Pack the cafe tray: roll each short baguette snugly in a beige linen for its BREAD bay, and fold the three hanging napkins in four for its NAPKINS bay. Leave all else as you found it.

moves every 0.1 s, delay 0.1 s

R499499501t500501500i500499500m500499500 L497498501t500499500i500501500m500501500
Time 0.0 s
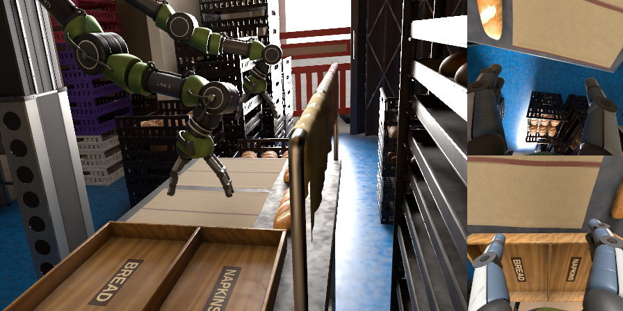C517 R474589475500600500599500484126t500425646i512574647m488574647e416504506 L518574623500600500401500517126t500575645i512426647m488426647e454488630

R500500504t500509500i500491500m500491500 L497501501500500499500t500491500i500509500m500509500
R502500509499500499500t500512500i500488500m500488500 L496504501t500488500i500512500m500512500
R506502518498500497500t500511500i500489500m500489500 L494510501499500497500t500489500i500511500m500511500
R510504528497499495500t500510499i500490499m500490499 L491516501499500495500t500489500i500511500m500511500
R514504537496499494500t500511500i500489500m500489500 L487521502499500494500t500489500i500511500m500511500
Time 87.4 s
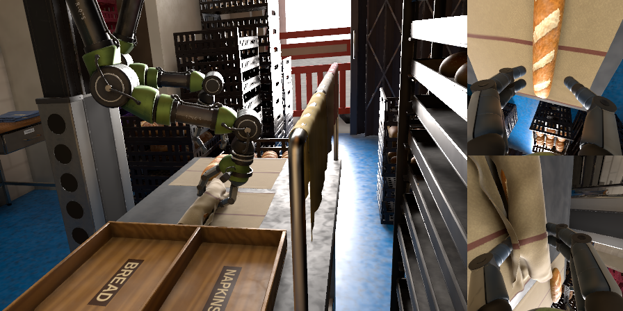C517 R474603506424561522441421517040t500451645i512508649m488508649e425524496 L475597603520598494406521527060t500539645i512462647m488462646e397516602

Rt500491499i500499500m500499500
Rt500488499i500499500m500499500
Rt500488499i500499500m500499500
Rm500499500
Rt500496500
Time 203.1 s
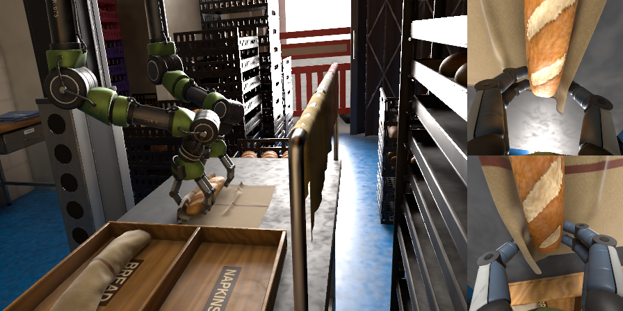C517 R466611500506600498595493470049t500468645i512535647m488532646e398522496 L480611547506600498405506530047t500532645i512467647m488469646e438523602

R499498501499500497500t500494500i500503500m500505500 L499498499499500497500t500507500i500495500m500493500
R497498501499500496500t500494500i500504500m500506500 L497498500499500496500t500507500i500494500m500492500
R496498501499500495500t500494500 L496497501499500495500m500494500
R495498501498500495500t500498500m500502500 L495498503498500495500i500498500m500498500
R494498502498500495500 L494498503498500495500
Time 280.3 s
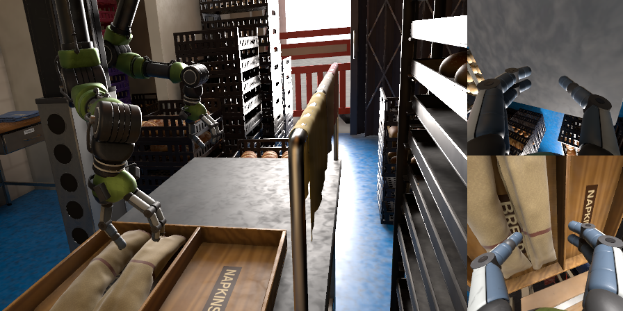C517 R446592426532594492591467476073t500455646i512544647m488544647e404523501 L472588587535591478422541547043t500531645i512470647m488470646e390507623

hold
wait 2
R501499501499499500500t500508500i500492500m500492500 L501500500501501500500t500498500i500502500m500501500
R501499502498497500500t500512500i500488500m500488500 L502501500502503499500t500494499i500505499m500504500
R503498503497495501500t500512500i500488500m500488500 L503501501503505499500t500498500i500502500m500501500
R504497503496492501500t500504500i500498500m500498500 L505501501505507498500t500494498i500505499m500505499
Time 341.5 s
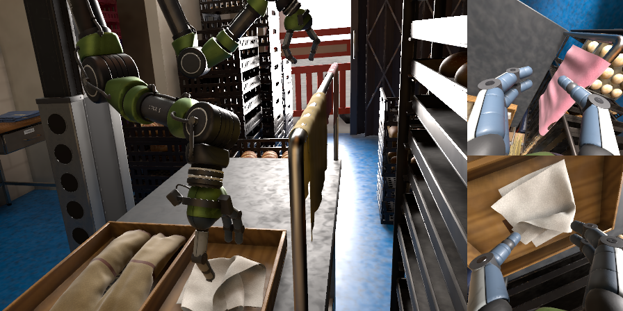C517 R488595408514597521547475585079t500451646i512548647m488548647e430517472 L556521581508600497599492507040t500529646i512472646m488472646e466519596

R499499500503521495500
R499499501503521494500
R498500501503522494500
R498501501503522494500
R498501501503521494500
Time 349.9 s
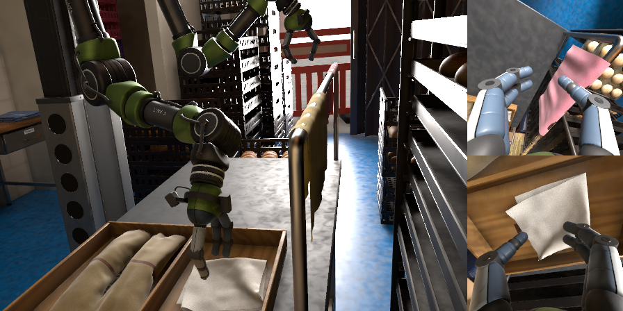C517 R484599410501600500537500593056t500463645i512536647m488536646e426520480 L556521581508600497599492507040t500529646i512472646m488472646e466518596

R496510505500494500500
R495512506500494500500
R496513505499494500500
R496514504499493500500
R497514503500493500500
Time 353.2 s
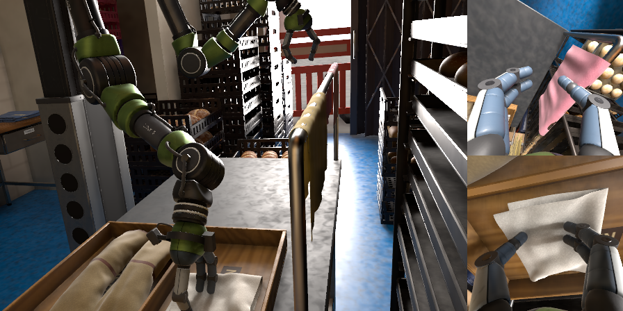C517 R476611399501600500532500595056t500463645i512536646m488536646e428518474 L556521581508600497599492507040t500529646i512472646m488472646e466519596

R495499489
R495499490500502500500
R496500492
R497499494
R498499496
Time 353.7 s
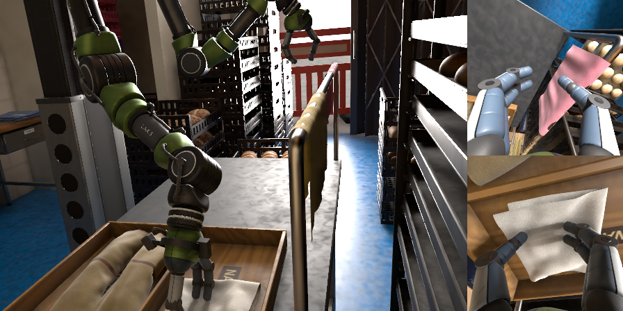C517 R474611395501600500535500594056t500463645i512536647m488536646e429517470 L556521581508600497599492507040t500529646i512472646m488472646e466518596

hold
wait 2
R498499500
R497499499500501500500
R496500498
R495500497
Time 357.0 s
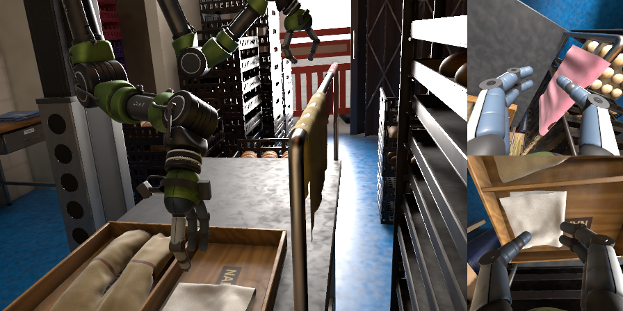C517 R476588401501600500522500598044t500469646i512531647m488530646e421521481 L556521581508600497599492507037t500527645i512473647m488473647e466518596

R514479527499491499500t500505499i500497499m500496499 Lm500499500
R515477531499490499500t500501500i500498500m500499500 Lm500499500
R518474535500489499500t500504499i500497499m500497499
R519473538500487499500t500508498i500494499m500494499
R521471540500486499500t500499500i500499500m500500501
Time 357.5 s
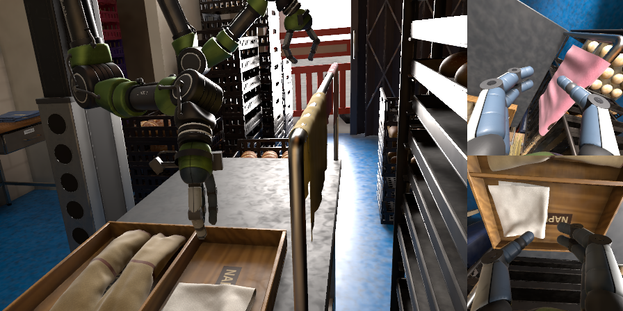C517 R481580411502600499511501599036t500473645i512527646m488526646e417522488 L556521581508600497599492507037t500528645i512474647m488474646e466518596

R522471542500486499500t500497501i500501501
R523470542500486499500m500503501
R523470542500485499500
R523470542500485499500
R523470543500485499500
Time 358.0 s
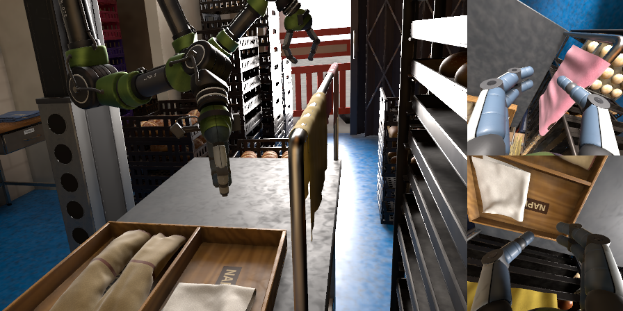C517 R491568428503600498490502600035t500473645i512526647m488526647e414523492 L556521582508600497599492507037t500528645i512474647m488474646e466518596

R524471543500485499500
R524471543499485499500
R524470543499485499500
R524469543499485499500
R524469543500485499500
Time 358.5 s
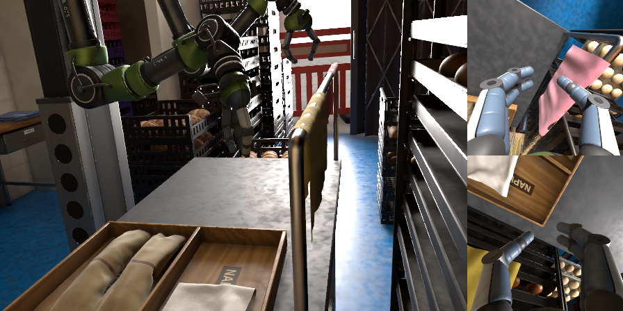C517 R501556447505600498468504595036t500473645i512526647m488526647e414523494 L556521582508600497599492507037t500528645i512474647m488474646e466518596

R524470543500485499500
R524471543500485499500
R525471543499485500500
R526471543499484499500
R526473543499484499500
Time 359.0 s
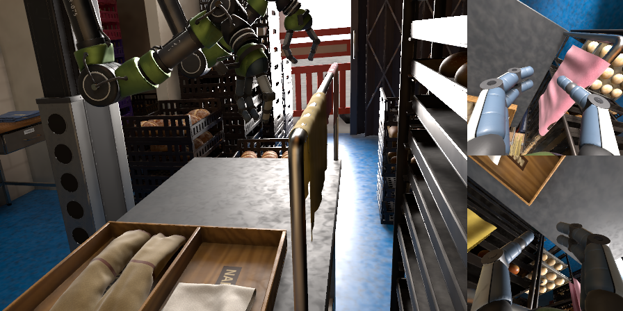C517 R512542467506600497446506584036t500473645i512526647m488526647e421522494 L556521582508600497599492507037t500528645i512474647m488474646e466518596

R526474543499485499500
R526475543499485499500
R527477543500485499500
R527479543500485500500
R528481543500486500500 L501498500
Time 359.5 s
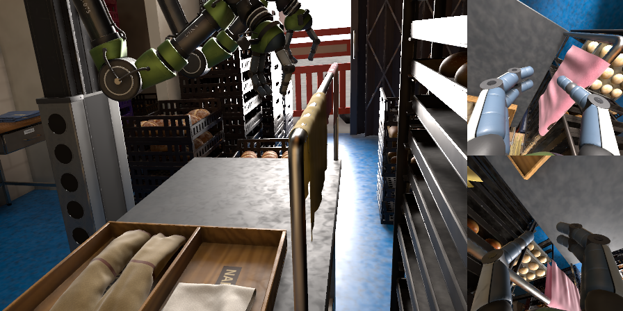C517 R524531486508600497429508570036t500473645i512526647m488526647e432520497 L556521582508600497599492507037t500528645i512474647m488474646e466518596

R529482543499487500500 L504496499
R531483545500488500500 L509493498
R532484546500489501500 L513491497501500501500
R533484547501490501500 L516491497
R533485547500490502500 L518492496501500502500
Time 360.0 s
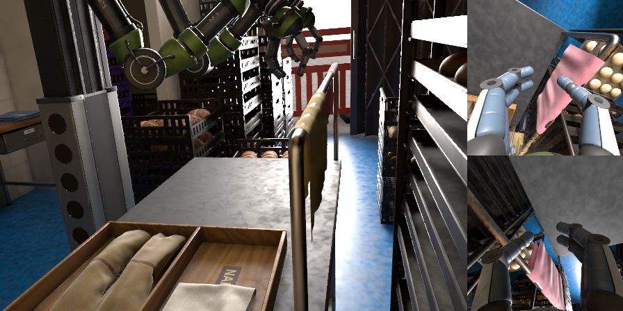C517 R537523505508600497417508555036t500473645i512526647m488526647e445515503 L559520581508600497599492507037t500528645i512474647m488473646e469517596

R534486545500490501500 L518493496
R533487542500491501500 L518494495
R532490537501491501500 L518496495500500501500
R530492532501492501500 L518498495500500502500
R528495526501493501500 L518500495501500502500
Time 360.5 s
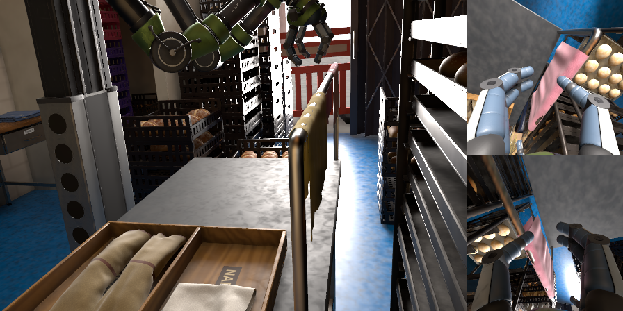C517 R551518524505600498410506543036t500473645i512526647m488526647e460505512 L567517580505600498600495506037t500528645i512474647m488473646e478514594

R526496520501494501500 L518502495501501502500
R524501515501495501500 L518504494501501502500
R522504511501496502500 L518505494
R519508507501497502500 L516506494501501501500
R517508504 L513506495501501501500
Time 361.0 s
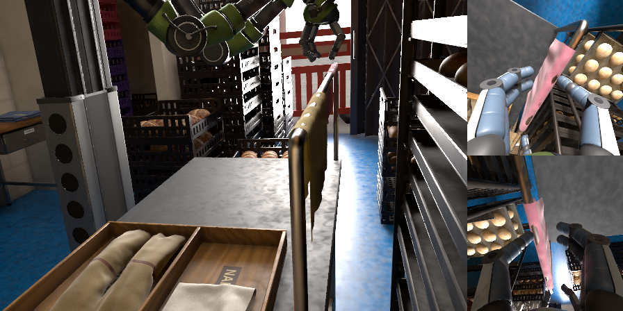C517 R563518533502600499406502534036t500473645i512526647m488526647e469497516 L576519578502600499600498506037t500528645i512474647m488473646e486510592

R513507503501498500500 L510506496
R508505501 L507504497500500501500
R504502500500499500500
hold
hold
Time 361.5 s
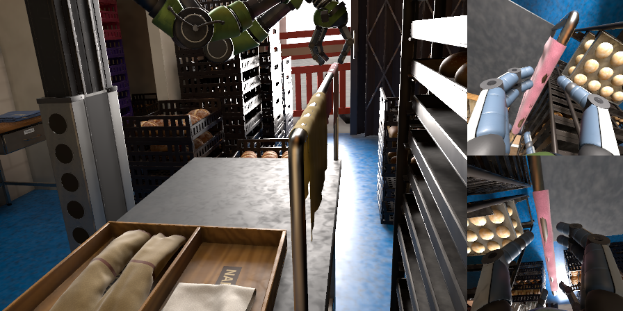C517 R569521535501600500405501532036t500473645i512526647m488526647e473493517 L581521577500600500600500505037t500528645i512474647m488473646e489507591

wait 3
R498500499
R498500498
hold
R498499498
hold
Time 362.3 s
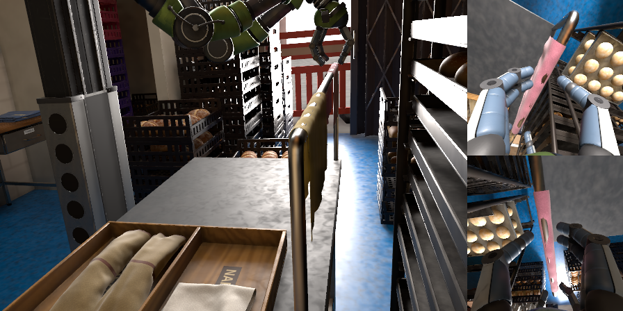C517 R569521535500600499405501532036t500473645i512526647m488526647e473493517 L581521577500600499600500505037t500528645i512474647m488473646e489507592

hold
R498503499 L499503499
R498507499 L499508499
R498511499 L498511499
R498512499 L498512499
R498512499 L498511499
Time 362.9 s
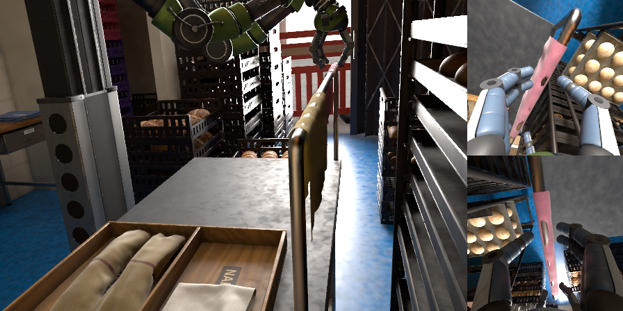C517 R569524535500600499405501532036t500473645i512526647m488526647e472494516 L581524577500600499600500505037t500528645i512474647m488473646e488508592

R498512499 L499511499
R499510499 L499510499
R499508499 L498508500
L498505500
R498502500
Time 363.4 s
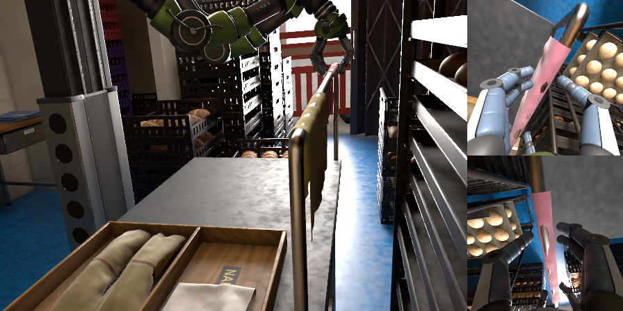C517 R569528535500600499405501532036t500473645i512526647m488526647e471495516 L581529577500600499600500505037t500528645i512474647m488473646e486509592

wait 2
R498499499
hold
Rt500505500i500495500m500495500 Lt500496500i500505500m500505500
hold
Rt500505500i500495500m500495500 Lt500496500i500505500
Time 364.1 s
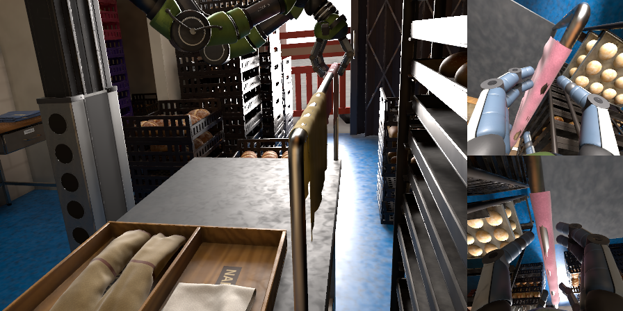C517 R569529535500600499405501532032t500475645i512524647m488524647e471495516 L581529577500600499600500505033t500526645i512476647m488475646e486509592

Rt500505500i500495500m500495500 Lt500496500i500505500m500505500
Rt500505500i500495500m500495500 Lt500496500i500505500m500505500
Rt500505500i500495500m500495500 Lt500496500i500505500m500505500
Rt500505500i500495500m500495500 Lt500496501i500505500m500505500
Rt500505500i500495500m500495500 Lt500496500i500505500m500505500
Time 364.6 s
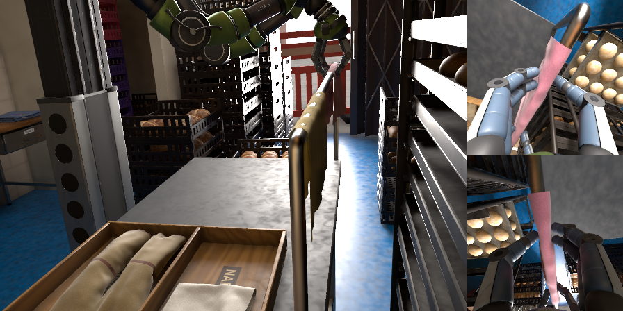C517 R569529535501600499405501532018t500482646i512517647m488517647e471495516 L581529577500600499600500505021t500521645i512483647m488481647e486509592

Rt500506500i500494500m500494500 Lt500495500i500505500m500506500
Rt500501499i500494499m500493499 Lt500494500i500506500
Ri500493499m500492499 Lt500498500i500506500m500503499
Ri500492499m500497499 Lt500498499i500507499
L499500499i500508499
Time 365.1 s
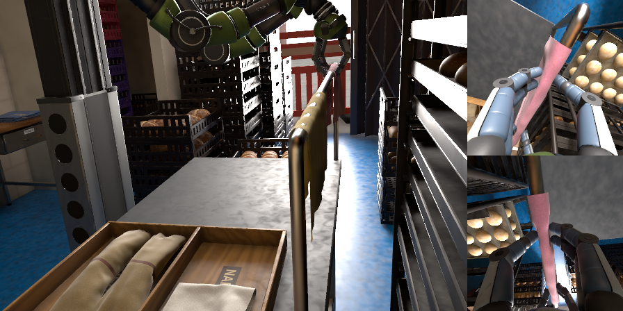C517 R568529535500600499405501532016t500481646i512514648m488515648e471495516 L581529577500600499600500505019t500521647i512487648m488482648e486509592

Rt500505499i500496498m500495498 Lt500493498i500504498m500505498
Rt500508497i500493496m500492497 Lt500490497i500506497m500507498
Lt500489497i500507497
Ri500493497 Lt500490497
hold
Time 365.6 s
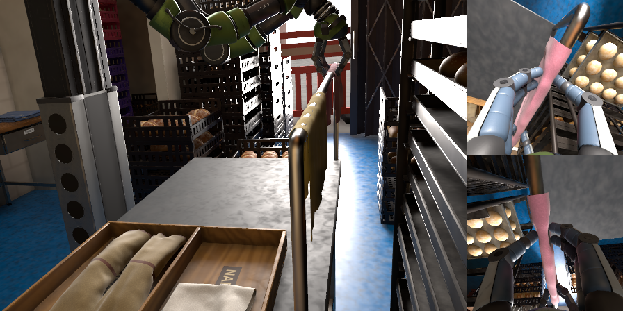C517 R569529535500600499405501532016t500481646i512514647m488515648e471495516 L581529577500600500600500505018t500520646i512488647m488482648e486509592

hold
hold
hold
hold
hold
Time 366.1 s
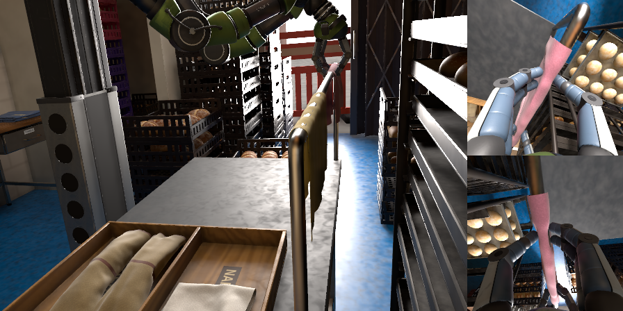C517 R569529535500600499405501532016t500481646i512514647m488515648e471495516 L581529577500600499600500505018t500520646i512488648m488482648e486509592

hold
hold
hold
hold
hold
hold
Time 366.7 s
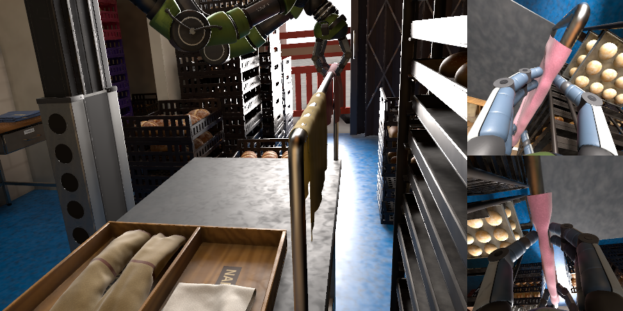C517 R569529535500600500405501532016t500481646i512514647m488515648e471495516 L581529577500600499600500505018t500520646i512488648m488482648e486509592

hold
hold
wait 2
R499497499 L499498499
R499496499 L499497499
R499495499 L499495499
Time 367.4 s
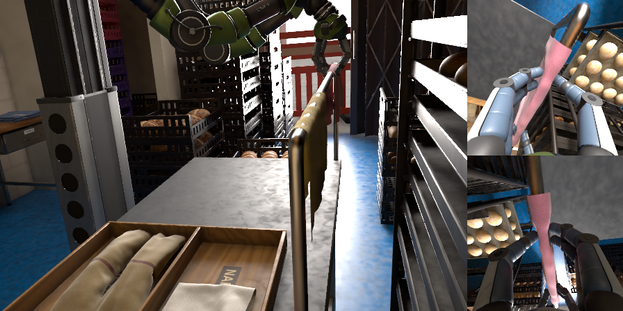C517 R569529535500600500405501532016t500481646i512514647m488515648e471495516 L581529577500600499600500505018t500520646i512488648m488482648e486509592

R499494499 L499494499
R499493499 L498494499m500508497
R499493499 L498494499
R499493499t500507498 L498494499
R499494499 L499495499
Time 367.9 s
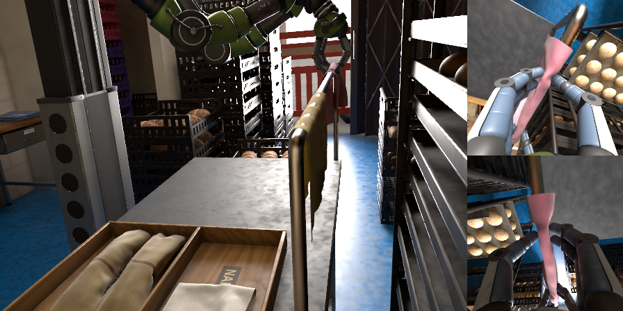C517 R569528535500600499405500532016t500482645i512514647m488515648e471495516 L581528577500600499600500505016t500519646i512490647m488482648e486509592

R499496499 L499496499
R499498499 L499498499
Lm500504499
R500498499 L499498500
Rt500501500
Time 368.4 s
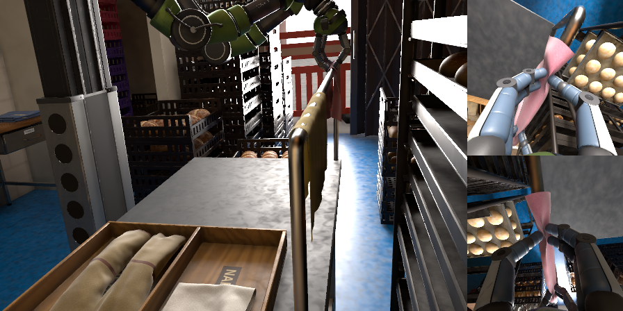C517 R569526535501600500405501532004t500488644i512509645m488510646e472494516 L581526577500600499600500505005t500513644i512494646m488487646e487509592

R499498499 L499497500
hold
Ri500499500m500497499 L499498499t500499500i500499500m500502500
hold
Rt500501500i500499500
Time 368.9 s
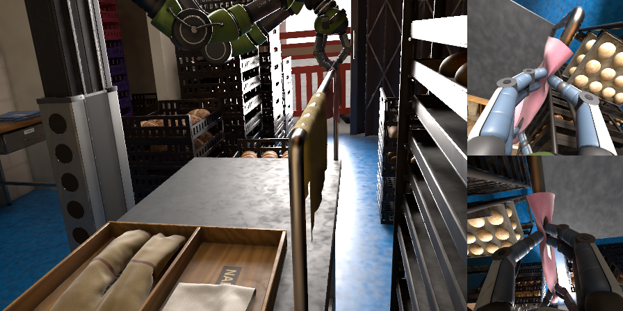C517 R569525535500600499405501532001t500489644i512507645m488507645e472494516 L581526577500600499600500505005t500512644i512494646m488486646e487509592

Ri500499500m500499500 Li500501500
Li500501500
Ri500499500m500499500
Rt500501500i500499500 Lm500503499
Rm500499500
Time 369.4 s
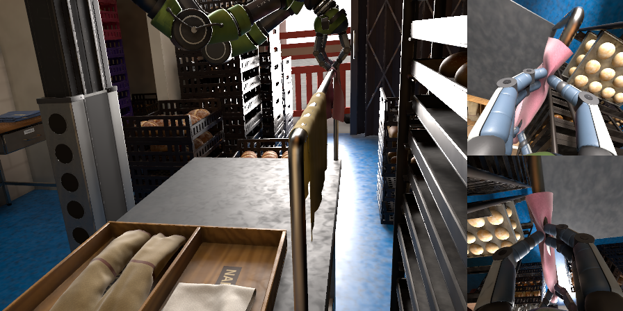C517 R569525535501600499405501532000t500490644i512506645m488506645e472494516 L581526577500600499600500505005t500512644i512494646m488487647e487508592

Ri500499500
Rm500499500
Rt500501500i500499500
Rm500499500
Ri500499500
Rm500498500
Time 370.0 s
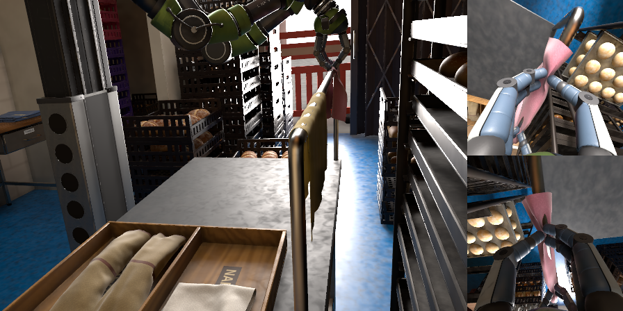C517 R569525535500600499405501532000t500491644i512505645m488505645e472494516 L581526577500600499600500505004t500512644i512494646m488487647e487508592

Rt500502500i500498500
hold
Rt500502499
Rt500503499i500497499m500498499
hold
hold
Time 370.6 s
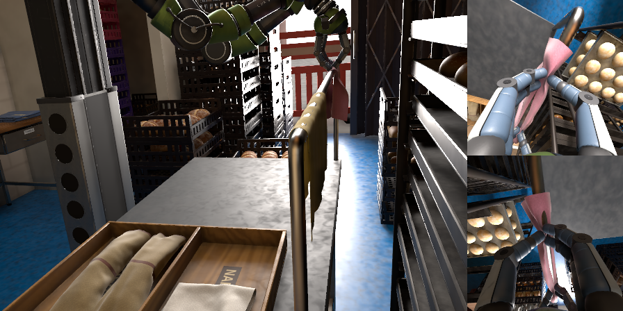C517 R569525535500600499405501532000t500491644i512505646m488504645e472494516 L581526577500600499600500505004t500512644i512494646m488487647e487508592

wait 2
R498498499t500505497i500495498m500495498 L498498498t500498500i500502500m500504499
Rt500509496i500492497m500492497 L498497499t500497499i500502499
R498497499 Lm500505498
R498497499t500509496i500493497 L499496499t500498499i500502499
R498496499 L498496499t500498499m500503499
